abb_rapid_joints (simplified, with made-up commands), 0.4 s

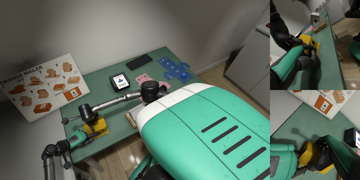R joints 77 2 -76 76 45 -98 93, 516 89 67, -25 13 -96, 86 -42 -28, 71, tips 15 4 125, 21 90 125, 4 90 125, -12 90 122, -27 90 109. L joints 45 49 -45 87 108 -70 -77, 480 164 11, -1 -25 -97, 3 97 -25, 0, tips 32 -78 94, 30 -111 120, 5 -40 64, -10 -38 59, -22 -38 55. Torso joints 222. Base. Camera 91 170 861, 40 -44 -80, -75 -66 -2
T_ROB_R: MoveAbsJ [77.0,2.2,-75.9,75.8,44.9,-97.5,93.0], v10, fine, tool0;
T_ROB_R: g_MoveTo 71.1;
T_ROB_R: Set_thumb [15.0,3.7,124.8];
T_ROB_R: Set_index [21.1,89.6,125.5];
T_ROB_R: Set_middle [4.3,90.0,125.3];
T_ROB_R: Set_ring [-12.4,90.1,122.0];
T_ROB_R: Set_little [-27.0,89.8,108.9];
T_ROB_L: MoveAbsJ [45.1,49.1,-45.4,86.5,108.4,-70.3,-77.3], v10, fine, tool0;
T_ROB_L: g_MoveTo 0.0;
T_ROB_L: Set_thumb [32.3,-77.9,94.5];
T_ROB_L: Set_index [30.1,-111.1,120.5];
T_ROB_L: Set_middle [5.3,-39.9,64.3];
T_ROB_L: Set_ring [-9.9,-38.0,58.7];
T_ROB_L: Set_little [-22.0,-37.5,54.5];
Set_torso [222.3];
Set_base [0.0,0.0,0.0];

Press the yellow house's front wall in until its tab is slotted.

T_ROB_R: MoveAbsJ [76.7,1.7,-80.0,78.3,39.9,-97.7,97.2], v50, fine, tool0;
T_ROB_R: g_MoveTo 58.3;
T_ROB_R: Set_thumb [15.0,4.5,123.8];
T_ROB_R: Set_index [21.0,84.9,125.8];
T_ROB_R: Set_middle [4.0,85.8,125.6];
T_ROB_R: Set_ring [-12.5,89.5,122.1];
T_ROB_R: Set_little [-27.4,91.8,108.1];
T_ROB_L: MoveAbsJ [44.4,48.7,-45.6,85.9,107.8,-69.4,-77.8], v30, fine, tool0;
T_ROB_L: Set_thumb [32.3,-77.7,94.6];
T_ROB_L: Set_index [24.2,-110.4,121.1];
T_ROB_L: Set_middle [5.3,-40.3,65.3];
T_ROB_L: Set_ring [-9.9,-38.0,58.6];
T_ROB_L: Set_little [-21.9,-37.1,54.4];
Set_base [-0.1,0.0,0.0];
